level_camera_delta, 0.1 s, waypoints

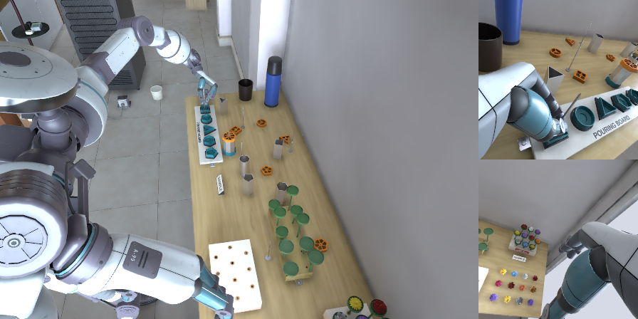R -93 485 177, 0 100 0, 99 0 -12, 119, tips 21 -14 152, 30 130 154, 6 130 155. L -177 1019 1406, -16 67 -72, -99 -15 7, 0, tips 21 -44 154, 25 -63 154, 9 -55 83. Base. Camera 1931, 0 72 69, 100 0 0

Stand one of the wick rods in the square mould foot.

R500500500t500500500 L501505500500500499500t502492498i500501499m500501501 B500500500
